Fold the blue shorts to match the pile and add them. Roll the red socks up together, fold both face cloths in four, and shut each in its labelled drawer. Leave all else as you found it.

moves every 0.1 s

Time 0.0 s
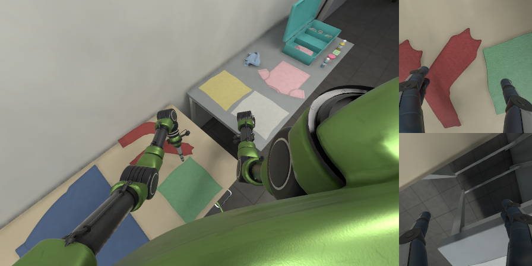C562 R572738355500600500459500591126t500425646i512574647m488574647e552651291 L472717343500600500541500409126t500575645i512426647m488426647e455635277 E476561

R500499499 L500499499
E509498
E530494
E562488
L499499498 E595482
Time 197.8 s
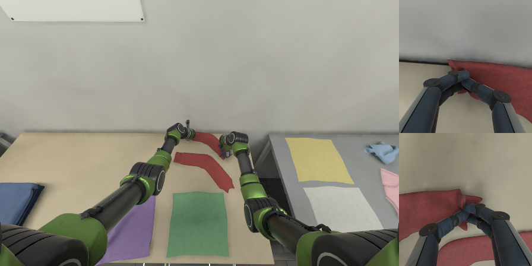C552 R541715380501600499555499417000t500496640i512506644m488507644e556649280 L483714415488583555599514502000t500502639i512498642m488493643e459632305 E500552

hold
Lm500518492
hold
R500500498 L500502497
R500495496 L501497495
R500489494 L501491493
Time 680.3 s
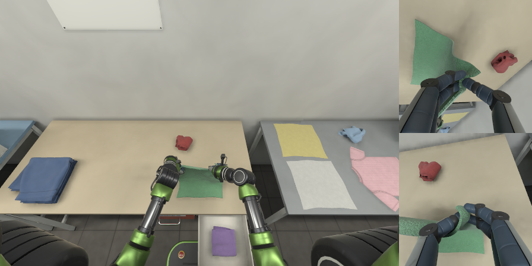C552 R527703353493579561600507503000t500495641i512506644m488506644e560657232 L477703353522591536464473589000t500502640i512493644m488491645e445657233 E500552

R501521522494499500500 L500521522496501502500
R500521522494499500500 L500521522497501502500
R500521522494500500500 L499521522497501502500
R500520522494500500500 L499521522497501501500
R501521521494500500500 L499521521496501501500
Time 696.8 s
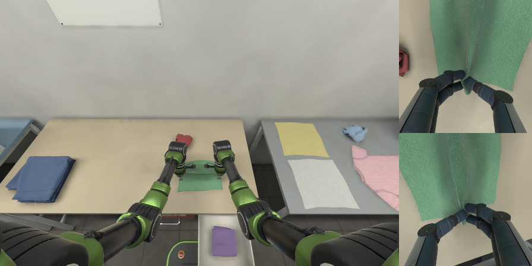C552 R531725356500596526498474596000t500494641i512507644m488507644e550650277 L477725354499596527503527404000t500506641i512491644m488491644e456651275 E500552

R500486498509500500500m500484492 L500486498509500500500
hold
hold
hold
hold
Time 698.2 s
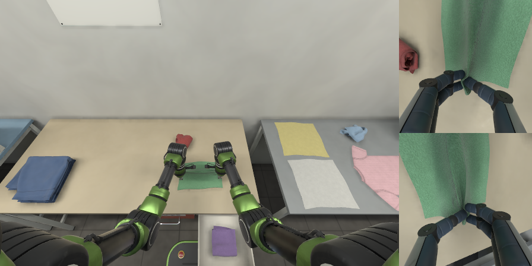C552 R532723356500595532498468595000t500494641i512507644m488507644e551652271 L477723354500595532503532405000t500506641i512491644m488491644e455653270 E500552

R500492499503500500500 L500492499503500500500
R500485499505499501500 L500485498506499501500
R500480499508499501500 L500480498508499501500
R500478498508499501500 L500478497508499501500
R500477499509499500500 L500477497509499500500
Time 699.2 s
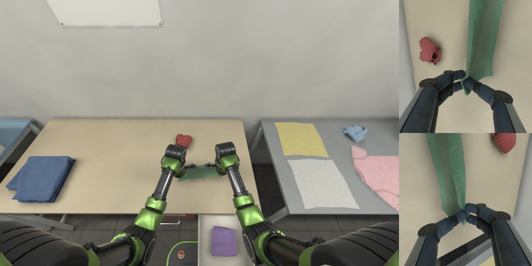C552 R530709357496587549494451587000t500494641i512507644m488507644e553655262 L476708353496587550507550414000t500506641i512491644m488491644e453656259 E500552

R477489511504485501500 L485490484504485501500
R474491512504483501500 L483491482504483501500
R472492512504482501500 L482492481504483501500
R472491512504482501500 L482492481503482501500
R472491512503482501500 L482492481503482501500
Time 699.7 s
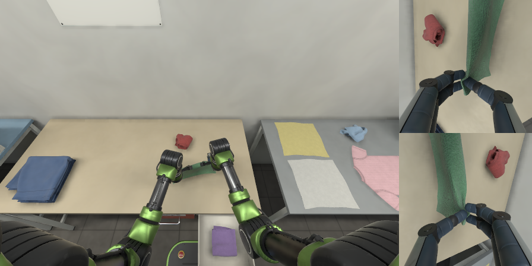C552 R519705363483584551475446580000t500494641i512507644m488507644e551654265 L469705347483584551525554420000t500506641i512491644m488491644e451657250 E500552

R473491512503482501500 L482492481503482501500
R473491513503482501500 L482492481503482501500
R473492513503482501500 L483492482503483501500
R472494512502483501500 L485494483502483500500t500481489
R471497509501484500500i500483491 L488497486501484500500
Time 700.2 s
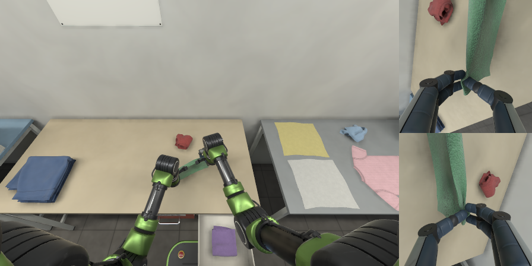C552 R508702368469582548457443570000t500495641i512507644m488507644e548652272 L462702340470582549543557430000t500506641i512491644m488491644e448657243 E500552

R471498508500485499500 L489499487500484499500
R471499508499485499500 L490500488499485499500
R471499508499485499500 L491499488499485499500
R471499508499485499500 L491499488499485499500
R471500507499485499500 L491500488499485499500i500517492
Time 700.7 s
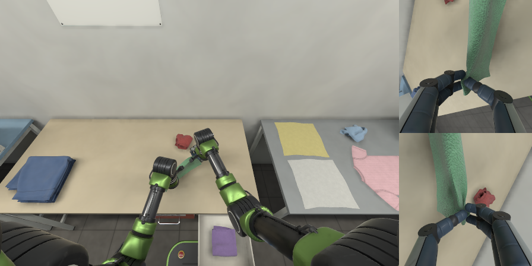C552 R497702371462583541444444561000t500495641i512507644m488506644e542648279 L459702336462583541556556439000t500506641i512492644m488491644e448657240 E500552

R471499507499485499500 L491500488499485499500
R471499507499485499500 L491500488499485499500
R471499507499485499500 L491500488499485499500
R471500507499485499500 L491500489499485499500
R473499507499485499500 L491500489499486499500
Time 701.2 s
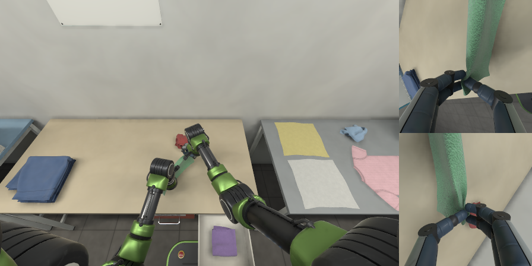C552 R484703375456584530430446548000t500495641i512507644m488506644e536642288 L454703331456584531570554453000t500506641i512492644m488491644e447657238 E500552

R480499505 L494499492499489499500
R489498502500494500500
hold
hold
hold
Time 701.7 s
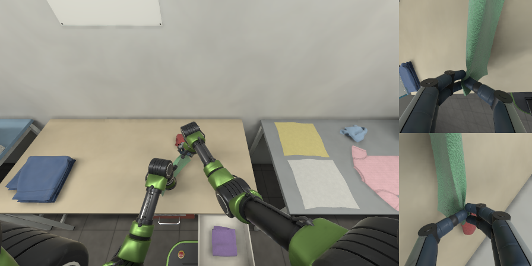C552 R480702375454585526427447543000t500495641i512507644m488506644e533639292 L453702329454585526573553457000t500506641i512492644m488491644e447657238 E500552

hold
R501500500
hold
hold
R501499499
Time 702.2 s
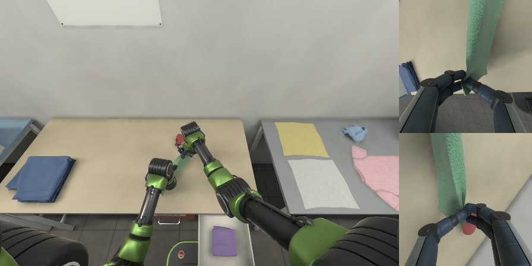C552 R480702376454585526427447543000t500495641i512507644m488506644e533639292 L453703329454585526573553457000t500506641i512492644m488491644e447657238 E500552

hold
hold
hold
hold
hold
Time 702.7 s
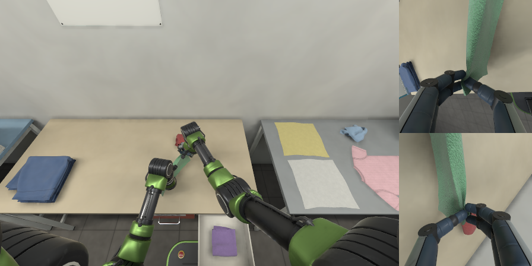C552 R480702375454585526427447543000t500495641i512507644m488506644e533639292 L453703329454585526573553457000t500506641i512492644m488491644e447657238 E500552

hold
hold
hold
hold
hold
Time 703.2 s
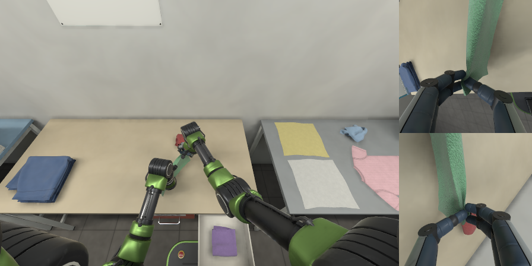C552 R480702375454585526427447543000t500495641i512507644m488506644e533639292 L453703329454585526573553457000t500506641i512492644m488491644e447657238 E500552

hold
hold
R503504499 L502504497
R505509498501500500500 L504509496501500501500
R506514497 L505514495
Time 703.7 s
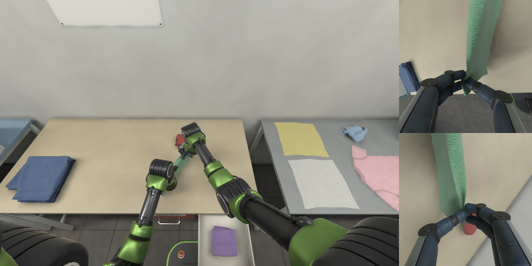C552 R481704375454585527427447543000t500495641i512507644m488506644e533639291 L454704329454584527573554458000t500506641i512492644m488491644e447657238 E500552

R507515496502500501500 L506515495501500502500
R510514495502500502500 L509514493501500502500
R514511493502500502500 L513512491501500502500m500518491
R516509491502500503500 L515510490502500502500
R517509490502500503500 L517510489502500503500
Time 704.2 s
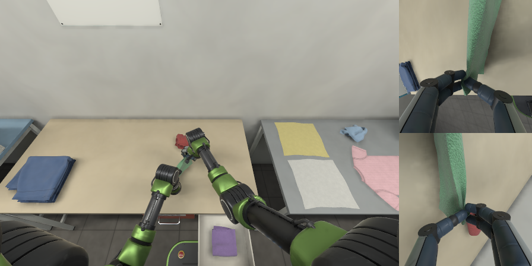C552 R485709373452583528428444542000t500495641i512507644m488506644e536642288 L458709326451583528572556459000t500506641i512492644m488491644e446657236 E500552

R518512489502500504500 L517512488502500504500
R518514490503500504500 L518514488503500504500
R519516489503500505500 L518516488503500505500
R518517489504500505500 L518518488503500505500
R519517489504500506500 L518518488503500505500
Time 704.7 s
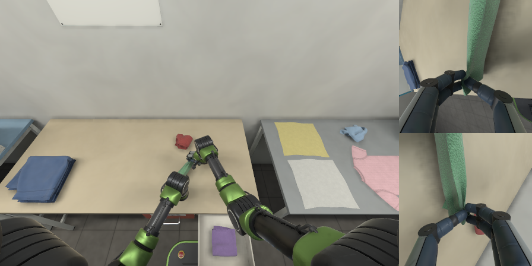C552 R492716369447579531432438539000t500495641i512507644m488506644e542647280 L465715323446578531568562461000t500506641i512492644m488491644e445657235 E500552

R518518489504500506500i500483492 L518518487503500505500
R519518489503500505500 L518518487503500505500
R519517489503500505500 L518518487503500505500
R519517489503500505500 L518518488503500505500
R519517489504500506500 L519517488504500506500
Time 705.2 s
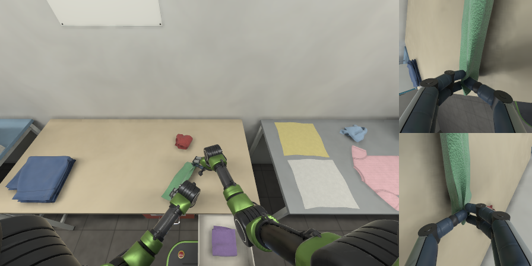C552 R499723365441573534437432537000t500495641i512507644m488506644e548651273 L471722318440573534563569463000t500505641i512492644m488491644e444657236 E500552

R519516489504500506500 L519517487504500506500
R519516489504500506500 L519517487504500506500
R519516489504500506500 L519516487504500506500
R519515489504500506500 L518516488503500506500
R519516488504500506500 L518516487503500506500
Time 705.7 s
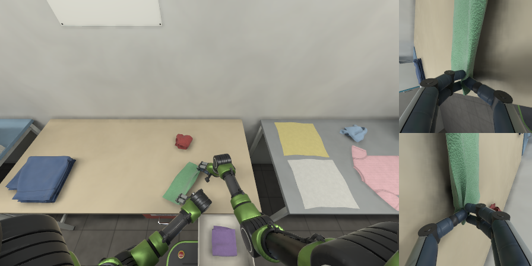C552 R506729361435566538443425533000t500495641i512507644m488506644e552654266 L479729314434565538556576467000t500505641i512492644m488491644e445657240 E500552

R518515489504500506500 L518516488503500505500
R513511492 L513511490
hold
R503502498501500501500
R501500499 L500501498
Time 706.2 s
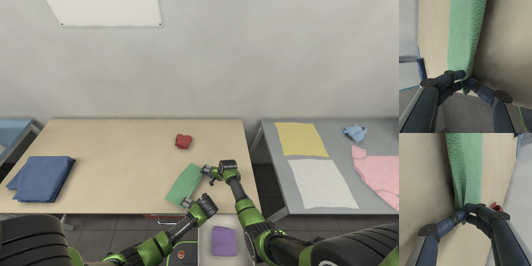C552 R510733359432562540447421531000t500495641i512507644m488506644e554655262 L483732312432562540553579469000t500505641i512492644m488491645e448657243 E500552

hold
hold
R500499500500500499500t500518490
R500498500t500512495i500489495m500490496 L500499498t500488494i500511495m500512495
R500497499499500498500t500497501i500502500m500503500 L500498498499500499500t500503501i500498500m500500499
Rt500488504i500509502m500509502 Lt500512504i500492502m500493502
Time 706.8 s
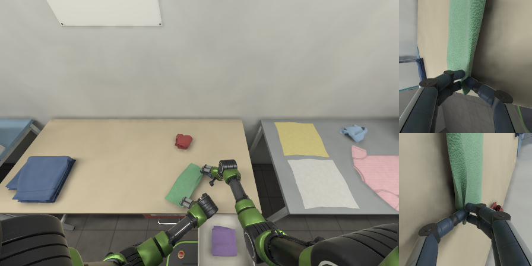C552 R510732359433563539446422531000t500493641i512509645m488509645e554655262 L483732312432562539554578469001t500507642i512489645m488489645e448657243 E500552

R499497499499500498500t500478504i500518502m500519502 L500497499499500498500t500522505i500483502m500484502
R500497499499500498500t500485504i500510502m500510502 L501497499499500498500t500515504i500490502m500491502
R503497497499500498500t500488502i500511501m500511501 L505497497499500498500t500511501i500490500m500490500
R508497494499500498500t500496500i500504500m500504500 L509498494499500498500t500503500i500497500m500496500
R511498492499500498500i500504500m500504500 L512498492499500498500i500497500m500496500
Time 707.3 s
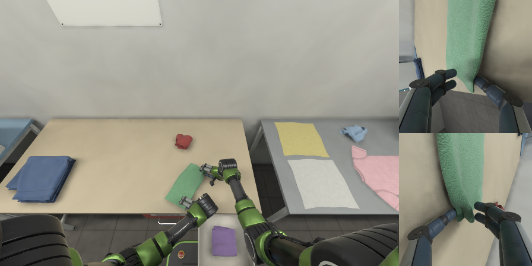C552 R511732358434565539444424532033t500474646i512524647m488524647e555655262 L484732311434564538555577467033t500526646i512476647m488476646e448657242 E500552

R513498491499500498500t500499500m500502500 L513498492t500501500i500498500
R513497491 L513498492499500498500
R512496491498500498500t500498500i500503500m500503500 L512497492499500498500t500503500i500497500m500497500
R509489494497500495500t500498500 L509490493497500495500
R505482496496500493500t500497500i500504500m500503500 L505481496496500493500t500503500i500497500m500496500
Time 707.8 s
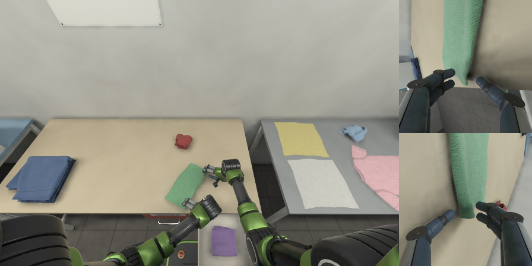C552 R516730355437568537441427534039t500471646i512528647m488528647e555656258 L489730308437568537558573466039t500529646i512473647m488472647e448657243 E500552

R502475498495500490500t500497500m500503500 L502475498494500490500t500503500i500497500
R500474498494500490500 L501474499494499490500
R500480499 L500480499496500493500
R500488500497500496500 L499489499498500496500
L500495499
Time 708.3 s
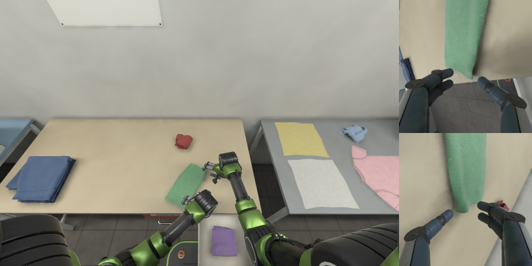C552 R517722355444576532434436539044t500469646i512530647m488530647e555656259 L490722308444576533566565462044t500531646i512470647m488470647e445657240 E500552

hold
R500499499
hold
hold
hold
R499500499
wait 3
R498498498498504500500t500496500i500504500m500504500 L496498499501506501500
R497496496496508499500t500494500i500506500m500506500 L493496499501513501500
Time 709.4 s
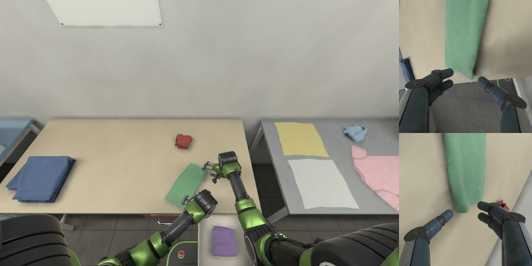C552 R517722354445577532434436540045t500468646i512531647m488531647e554655260 L490722307445576533565565461044t500531646i512470647m488470647e445657240 E500552

R495495495495511499500 L489495499502518502500
R495494494494512499500 L488494499502520502500
R495495494494512499500 L488494499502520502500
R495495494494512499500 L488494499502521501500
R496495494493512499500 L488494499502521501500
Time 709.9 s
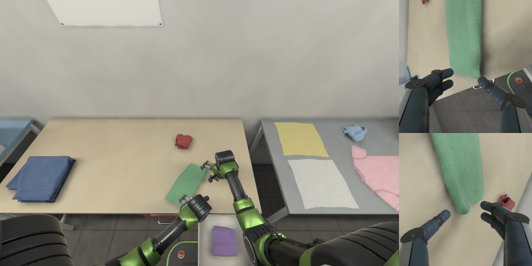C552 R515720353451580534441441554055t500463646i512535647m488536647e554655260 L486720308454574549552567447044t500531646i512470647m488470647e438656234 E500552

R496494494493513499500 L488494500502521502500
R496494495493513499500 L488494500502521502500
R495494495494513499500 L488494499502521502500
R495494495494512499500 L488494499502520502500
R496495494494512499500 L488495500503520502500
